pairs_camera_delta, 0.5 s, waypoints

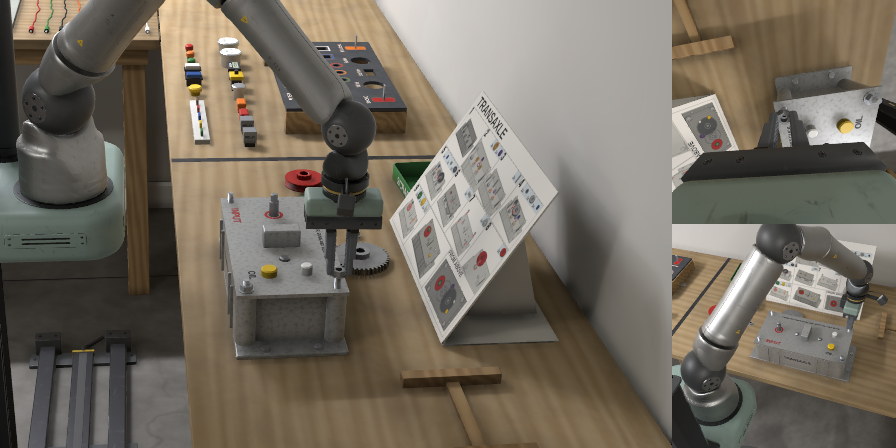R 5 62 1679, -6 89 46, -99 -1 -11, 16. Camera 957, 6 -89 -46

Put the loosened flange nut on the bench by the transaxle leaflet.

position x=+60 y=+21 z=+4 rotation rx=-2.0 ry=+31.5 rz=+16.2 grip=-16
